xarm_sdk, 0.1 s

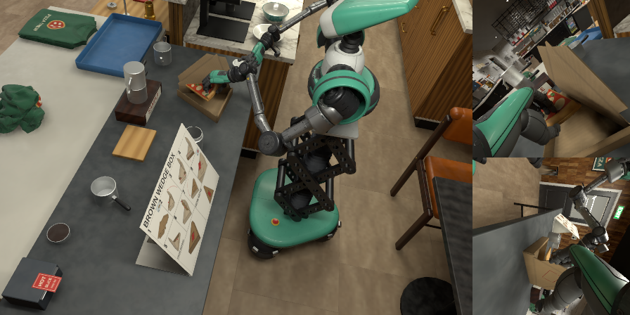R 415 -213 995, 81 25 -53, -28 96 4, 79, tips 14 -6 123, 19 86 129, 4 91 125, -13 106 121, -28 104 102. L 512 -29 984, 22 -3 -97, -96 14 -23, 25, tips 15 -27 124, 21 -64 126, 4 -69 124, -13 -67 121, -28 -64 109. Base. Camera 299 1255 2096, 3 -64 -77, -98 -17 10
right.set_servo_cartesian([415.3, -213.0, 995.3, 176.0, 57.9, -167.3])
right.set_gripper_position(702)
right.move_thumb(14.1, -5.9, 123.1)
right.move_index(18.8, 85.9, 128.8)
right.move_middle(4.1, 90.9, 124.8)
right.move_ring(-13.3, 105.6, 121.5)
right.move_little(-28.1, 104.4, 102.2)
left.set_servo_cartesian([511.5, -29.3, 983.8, -166.9, 0.1, -98.4])
left.set_gripper_position(218)
left.move_thumb(14.9, -26.9, 123.8)
left.move_index(21.5, -64.5, 125.7)
left.move_middle(4.2, -68.7, 123.9)
left.move_ring(-12.8, -66.6, 121.1)
left.move_little(-27.8, -64.3, 109.3)
base.move(0.0, 0.0, 0.0)

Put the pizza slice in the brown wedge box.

right.set_servo_cartesian([415.2, -213.3, 995.3, 175.9, 57.9, -167.4])
right.set_gripper_position(704)
right.move_thumb(13.5, -6.3, 123.2)
right.move_index(18.9, 86.4, 128.6)
right.move_ring(-13.3, 105.4, 121.5)
right.move_little(-28.1, 104.4, 102.5)
left.set_servo_cartesian([510.8, -31.3, 979.0, -166.3, 0.1, -98.9])
left.set_gripper_position(87)
left.move_thumb(16.2, -38.6, 120.9)
left.move_index(20.8, -54.8, 122.9)
left.move_middle(4.2, -68.5, 123.8)
left.move_ring(-12.6, -64.4, 120.8)
base.move(0.0, -0.1, 0.0)
